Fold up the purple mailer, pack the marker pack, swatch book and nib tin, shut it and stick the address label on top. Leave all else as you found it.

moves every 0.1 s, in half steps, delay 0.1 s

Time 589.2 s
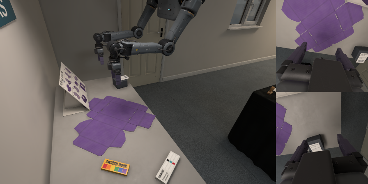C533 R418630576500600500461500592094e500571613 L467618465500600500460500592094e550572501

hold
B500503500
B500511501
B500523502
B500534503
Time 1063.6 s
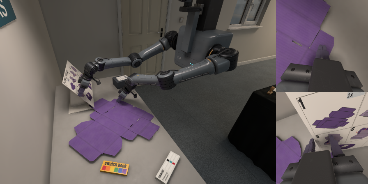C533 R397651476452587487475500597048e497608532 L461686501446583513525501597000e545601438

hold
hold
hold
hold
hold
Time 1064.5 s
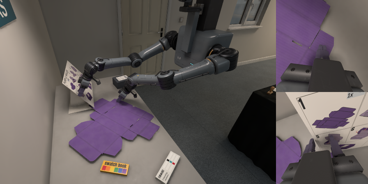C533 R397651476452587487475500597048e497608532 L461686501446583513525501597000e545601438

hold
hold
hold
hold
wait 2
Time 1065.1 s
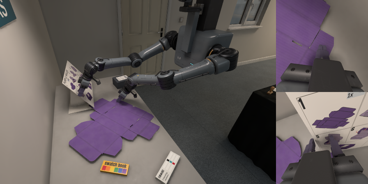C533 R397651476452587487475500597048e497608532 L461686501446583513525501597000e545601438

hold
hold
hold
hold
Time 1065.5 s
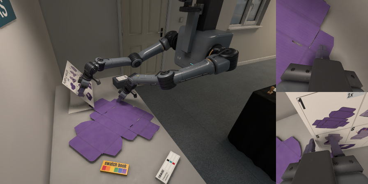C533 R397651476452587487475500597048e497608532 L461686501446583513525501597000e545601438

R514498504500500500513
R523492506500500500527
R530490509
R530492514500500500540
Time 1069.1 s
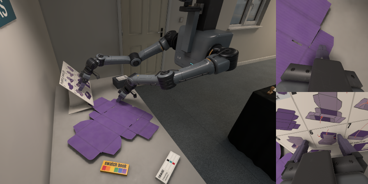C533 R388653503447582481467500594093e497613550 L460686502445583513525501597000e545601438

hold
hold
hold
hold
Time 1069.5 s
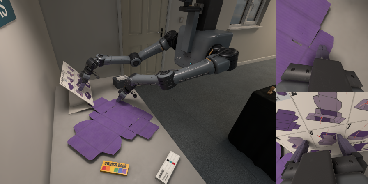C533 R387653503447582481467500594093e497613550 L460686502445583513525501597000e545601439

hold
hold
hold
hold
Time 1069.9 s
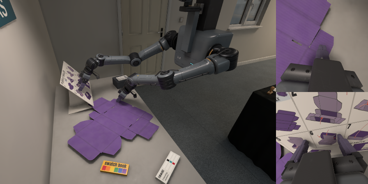C533 R387653503447582481467500594093e497613550 L460686502445583513525501597000e545601439

hold
hold
hold
hold
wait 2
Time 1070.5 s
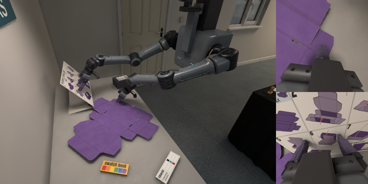C533 R387653502447582481467500594093e497613550 L460686502445583513525501597000e545601439

hold
hold
hold
hold
hold
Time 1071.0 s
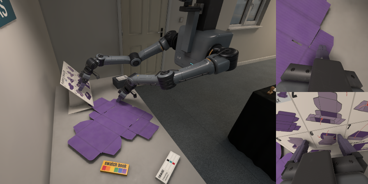C533 R387653502447582481467500594093e497613550 L460686502445583513525501597000e545601439

hold
hold
hold
hold
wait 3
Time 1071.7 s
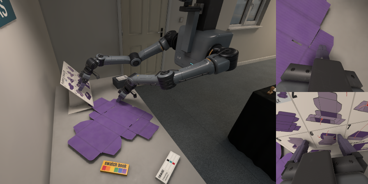C533 R387653502447582481467500594093e497613550 L460686502445583513525501597000e545601439

hold
hold
hold
hold
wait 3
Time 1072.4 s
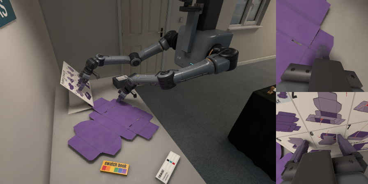C533 R387653502447582481467500594093e497613550 L461686502445583513525501597000e545601439

hold
hold
hold
hold
hold
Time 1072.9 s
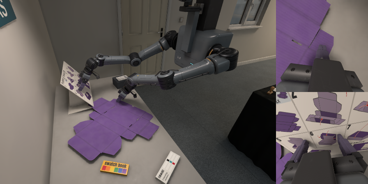C533 R387653502447582481467500594093e497613550 L461686502445583513525501597000e545601438

hold
hold
hold
hold
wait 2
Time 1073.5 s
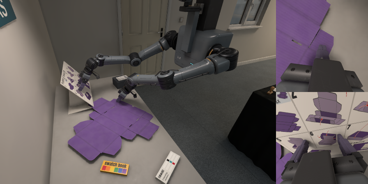C533 R387653502447582481466500594093e497613550 L461686502445583513525501597000e545601438

hold
hold
hold
hold
hold
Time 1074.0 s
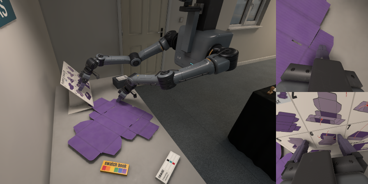C533 R387653502447582481466500594093e497613550 L461686502445583513525501597000e545601438

hold
hold
hold
hold
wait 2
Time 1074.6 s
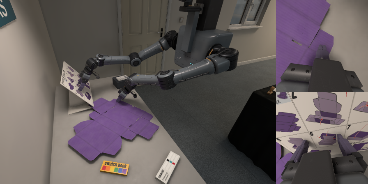C533 R387653502447582481466500594093e497613550 L461686502445583513525501597000e545601438

hold
hold
hold
hold
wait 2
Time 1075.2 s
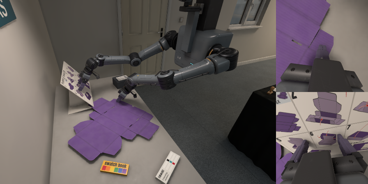C533 R387653502447582481466500594093e497613550 L461686502445583513525501597000e545601438

hold
hold
hold
hold
hold
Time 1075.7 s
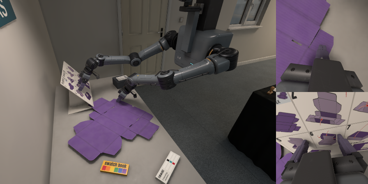C533 R387653502446582481467500594093e497613550 L461686502445583513525501597000e545601438

hold
hold
hold
hold
hold
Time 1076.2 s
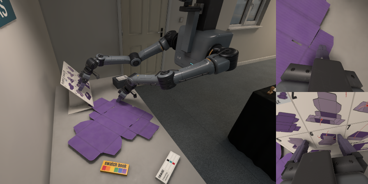C533 R387653502446582481467500594093e497613550 L461686502445583513525501597000e545601438

hold
hold
hold
hold
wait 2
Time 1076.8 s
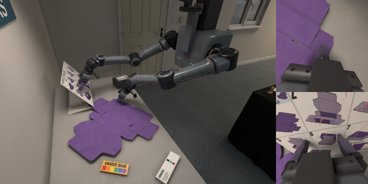C533 R387653502446582481466500594093e497613550 L461686502445583513525501597000e545601438

hold
hold
hold
hold
hold
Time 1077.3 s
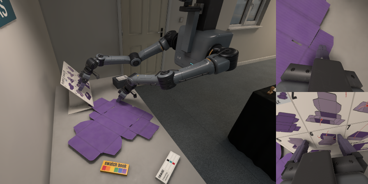C533 R387653502447582481466500594093e497613550 L461686502445583513525501597000e545601438

hold
hold
hold
hold
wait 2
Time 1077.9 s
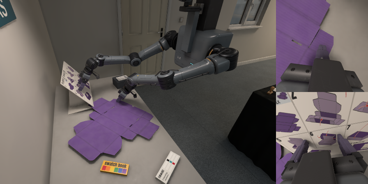C533 R387653502447582481466500594093e497613550 L461686502446583513525501597000e545601438

hold
hold
hold
hold
hold
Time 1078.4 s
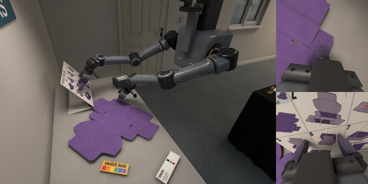C533 R387653502447582481466500594093e497613550 L461686501446583513525501597000e545601438

hold
hold
hold
hold
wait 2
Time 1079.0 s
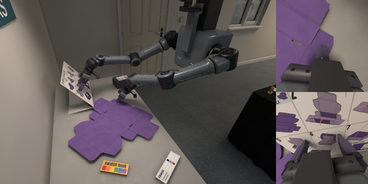C533 R387653502446582481466500594093e497613550 L461686501446583513525501597000e545601438

hold
hold
hold
hold
hold
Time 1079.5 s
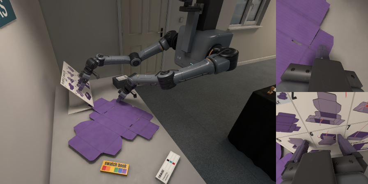C533 R387653502446582481466500594093e497613550 L461686501446583513525501597000e545601438

hold
hold
hold
hold
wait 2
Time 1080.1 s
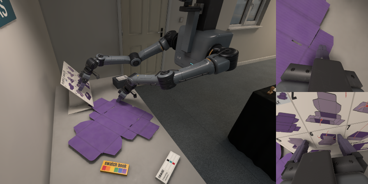C533 R387653502446582481467500594093e497613550 L461686501446583513525501597000e545601438

hold
hold
hold
hold
hold
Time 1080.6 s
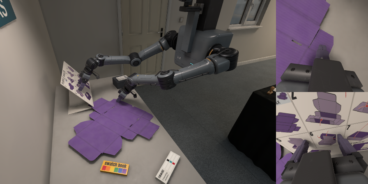C533 R387653502446582481467500594093e497613550 L461686501446583513525501597000e545601438

hold
hold
hold
hold
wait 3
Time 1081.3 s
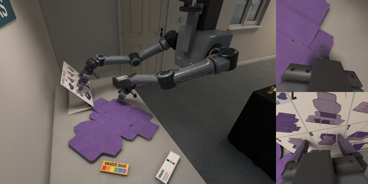C533 R387653502447582481467500594093e497613550 L461686501446583513525501597000e545601438

hold
hold
hold
hold
hold
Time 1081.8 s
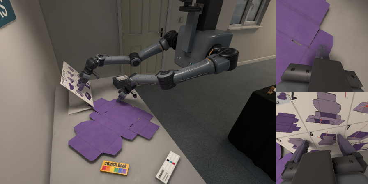C533 R387653502446582481467500594093e497613550 L461686501446583513525501597000e545601438

hold
hold
hold
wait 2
R508516502
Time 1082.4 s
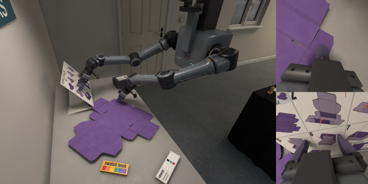C533 R387653502446582481467500594093e497613550 L461686501446583513525501597000e545601438

R514526504
R518532504
R518536504
R513532502
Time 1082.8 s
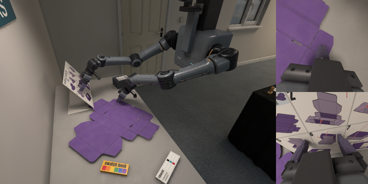C533 R389655503446582480466501594093e498616551 L461686501446583513525501597000e545601438

hold
hold
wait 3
R503524501
R500524500
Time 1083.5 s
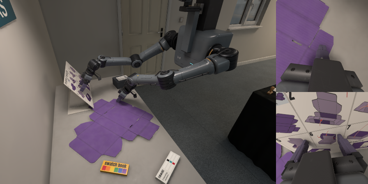C533 R389656503445581480467501594093e499617552 L461686501446583513525501597000e545601438

hold
hold
hold
hold
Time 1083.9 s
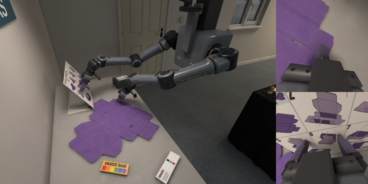C533 R389655503445581480466501594093e499617552 L460686502445583513525501597000e545601439

hold
hold
hold
hold
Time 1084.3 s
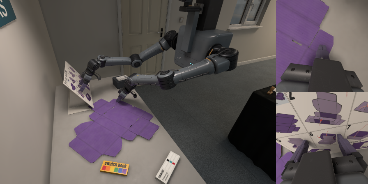C533 R389655503445581480466501594093e499616552 L460686502445583513525501597000e545601439

hold
hold
hold
hold
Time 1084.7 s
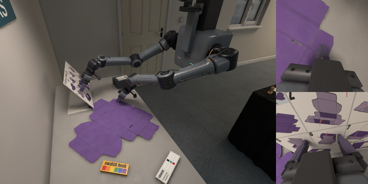C533 R389655503445581479466501594093e499616552 L460686502445583513525501597000e545601439

hold
hold
hold
hold
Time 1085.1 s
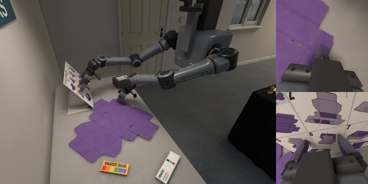C533 R389655503445581479466501594093e499616552 L460686502445583513525501597000e545601439

hold
hold
hold
hold
hold
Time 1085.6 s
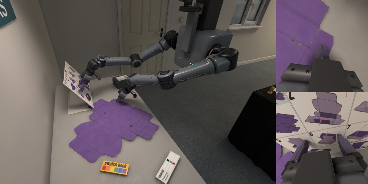C533 R389655503445581479466501594093e499616552 L460686502445583513525501597000e545601439

hold
hold
hold
hold
hold
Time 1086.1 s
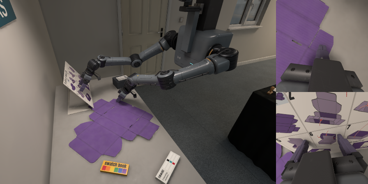C533 R389655503445581479466501594093e499616552 L460686502445583513525501597000e545601439

hold
hold
hold
hold
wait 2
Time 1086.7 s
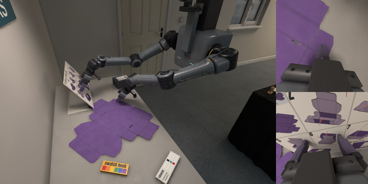C533 R389655503445581479466501594093e499616552 L460686502445583513525501597000e545601439

hold
hold
hold
hold
hold
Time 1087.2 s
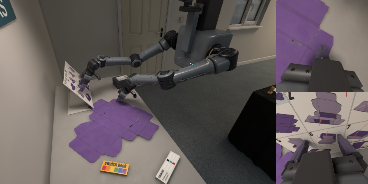C533 R389655503446581479466502594093e499616552 L460686502445583513525501597000e545601439

hold
hold
hold
hold
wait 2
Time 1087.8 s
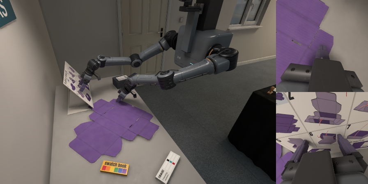C533 R389656503446581479466502594093e499616552 L460686502445583513525501597000e545601439

hold
hold
hold
hold
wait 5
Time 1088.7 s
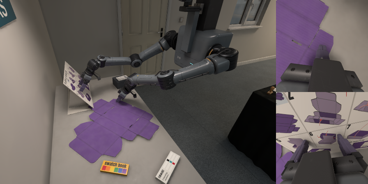C533 R389656503446581479466502594093e499616552 L460686502445583513525501597000e545601439

hold
hold
hold
hold
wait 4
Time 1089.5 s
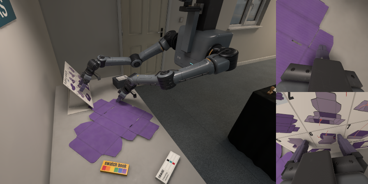C533 R389656503446581479466502594093e499616552 L460686502445583513525501597000e545601439

hold
hold
hold
hold
hold
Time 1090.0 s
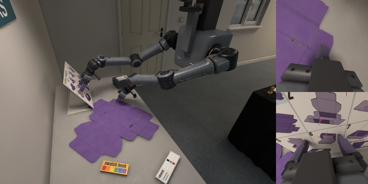C533 R389656503446581479466502594093e499616552 L460686502445583513525501597000e545601439

hold
hold
hold
hold
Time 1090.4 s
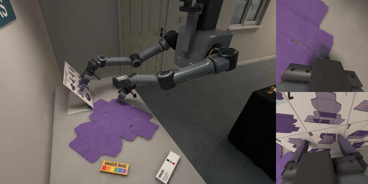C533 R389656503446581479466502594093e499616552 L460686502445583513525501597000e545601439

hold
hold
hold
hold
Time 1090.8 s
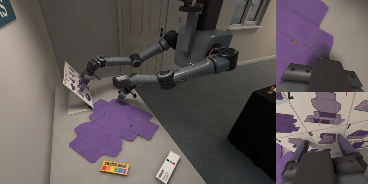C533 R389656503446581479466502594093e499616552 L460686502445583513525501597000e545601439

hold
hold
hold
hold
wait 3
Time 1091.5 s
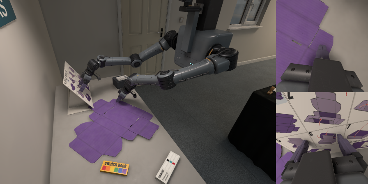C533 R389656503446581479466502594093e499616552 L460686502445583513525501597000e545601439

hold
hold
hold
hold
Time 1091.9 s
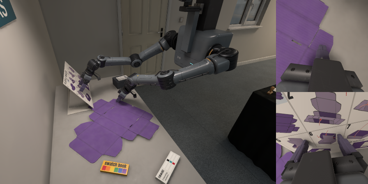C533 R389656503446581479466502594094e499616551 L460686502445583513525501597000e545601439

hold
hold
hold
hold
hold
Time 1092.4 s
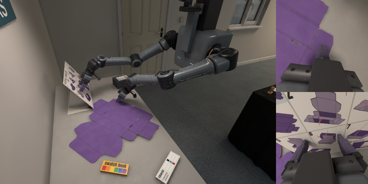C533 R389656503446581479466502594094e499616552 L460686502445583513525501597000e545601439

hold
hold
hold
hold
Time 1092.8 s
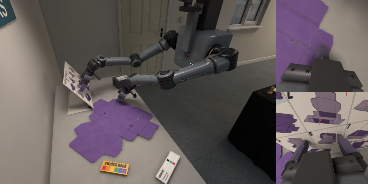C533 R389656503446581479466502594093e499616551 L460686502445583513525501597000e545601439

hold
hold
hold
hold
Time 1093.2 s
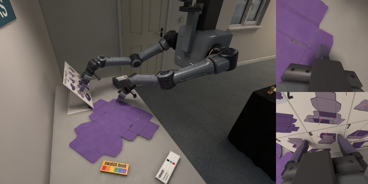C533 R389656503446581479466502594093e499616551 L460686502445583513525501597000e545601439

hold
hold
hold
hold
hold
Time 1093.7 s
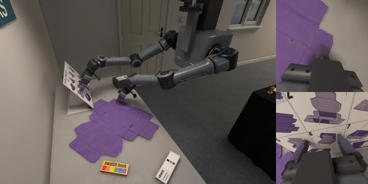C533 R389656503446581479466502594094e499616551 L460686502445583513525501597000e545601439

hold
hold
hold
hold
hold
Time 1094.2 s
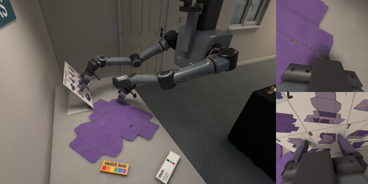C533 R389656503446581479466502594094e499616551 L460686502445583513525501597000e545601439

R513512502
R519504506
R522498504
R525500505
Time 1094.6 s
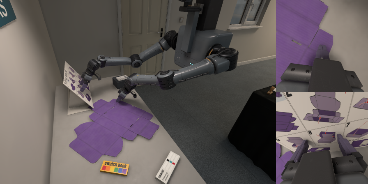C533 R390656504446582480467501594093e499617552 L460686502445583514525501597000e545601439

R530518505503500494500
R537538501504498486500
R544550497507498483500
R547556500506498481500
